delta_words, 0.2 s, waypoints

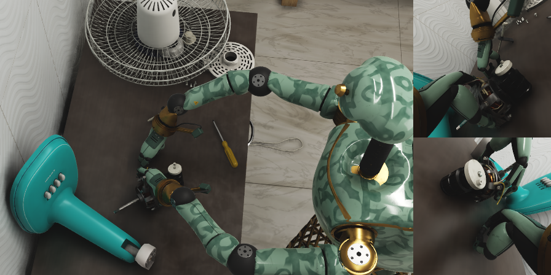R -104 1617 871, -13 99 11, -65 0 -76, 0, tips 15 31 90, 16 43 91, 5 37 59. L -87 1567 761, -14 98 11, 61 18 -77, 71, tips 4 1 103, 19 -84 106, 4 -81 105. Camera 1615, 3 86 50, 100 -3 0

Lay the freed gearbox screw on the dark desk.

R down 1 open 1t500502499i500499500m500500498 L down 6 tipaway 0 close 15t511452490i498531502m500517499
